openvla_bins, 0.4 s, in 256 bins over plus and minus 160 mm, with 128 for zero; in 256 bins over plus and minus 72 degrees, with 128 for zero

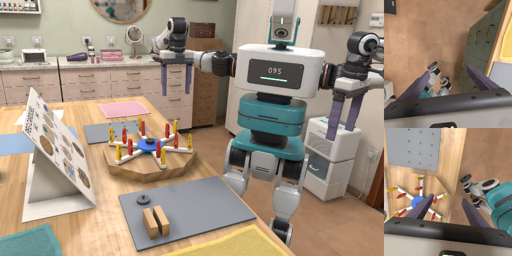R -66 -150 1229, -4 92 39, 92 -12 39, 89. L 452 10 906, -5 92 38, -76 21 -61, 115. Base. Camera 1442, 5 -92 -38

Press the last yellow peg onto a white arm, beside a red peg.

done
